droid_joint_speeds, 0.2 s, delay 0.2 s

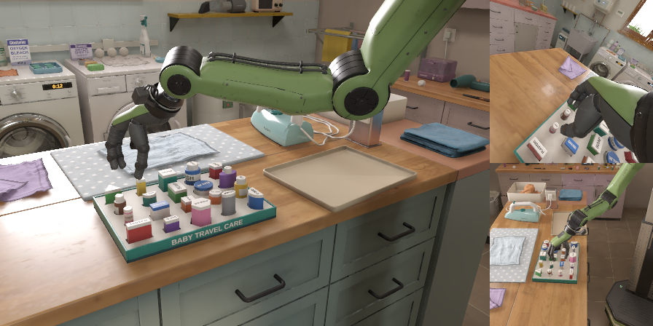R joints 17 21 81 -64 47, 586 -366 145, 13 8 -99, 72 -69 4, 45, tips 15 17 125, 24 77 126, 6 77 125, -10 40 64. Torso joints 928. Base. Camera 427 379 467, -7 -92 -39, -100 7 2

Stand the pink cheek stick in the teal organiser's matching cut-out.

[-0.58, 0.44, 0.43, 0.13, 0.45, 0.38, 0.000, 0.000, 0.000, 0.000, 0.000, 0.000, 0.000, 0.000, 0.000, 0.000, 0.001, 0.006, 0.000, 0.000, 0.000, 0.00]
